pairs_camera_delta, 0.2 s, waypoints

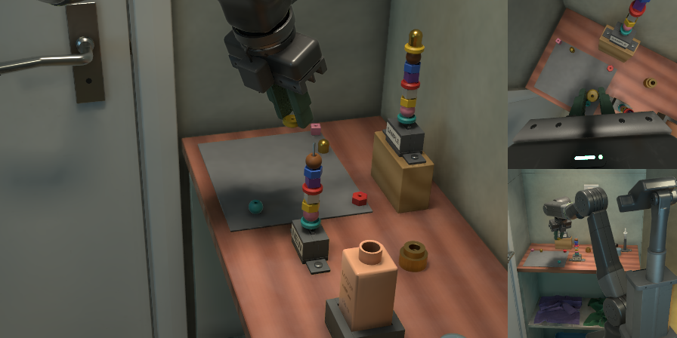R 49 -70 1024, 27 64 72, 72 36 -59, 23. Camera 1468, 0 -86 -51

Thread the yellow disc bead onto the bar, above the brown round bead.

position x=+17 y=+7 z=-84 rotation rx=-0.4 ry=+1.9 rz=+1.2 grip=-2
